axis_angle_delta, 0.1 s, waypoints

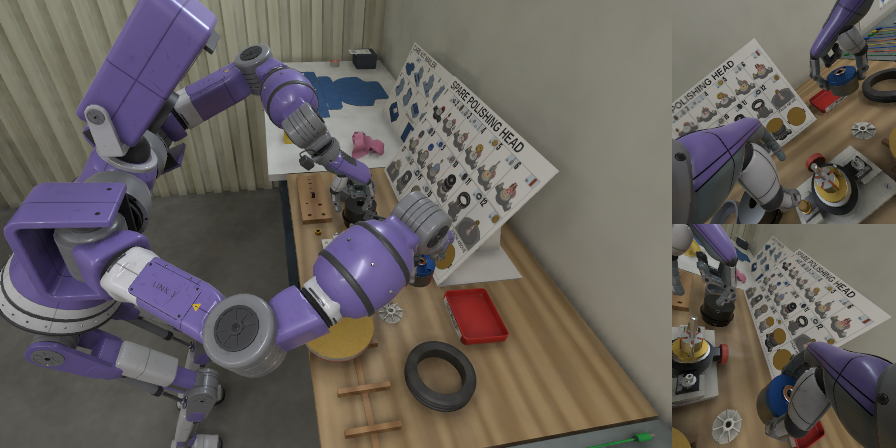R 639 -216 154, 0 0 -100, 71 70 0, 51, tips 15 10 124, 24 76 125, 6 76 125, -10 43 55. L 541 -19 164, 0 0 -100, -99 10 0, 29, tips 15 -17 124, 15 -77 125, 6 -44 74, -10 -40 66. Base. Camera 369 -699 703, 15 75 -65, 98 -17 3

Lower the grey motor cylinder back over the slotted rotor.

right position: 0.0 0.1 0.2; rotation: -0.24 -0.44 -0.87 0.8; gripper: 3.6; thumb: 0.1 1.9 -0.2; index: -0.1 -1.0 -0.2; middle: 0.0 -0.9 -0.1; ring: 0.0 -0.1 0.1
left position: 0.9 3.7 -0.5; rotation: 0.00 0.00 -1.00 13.3; gripper: 2.8; thumb: 0.0 0.0 0.0; index: 0.0 0.0 0.0; middle: 0.0 0.0 0.1; ring: 0.0 0.0 -0.1
base: 0.0 0.0 0.0
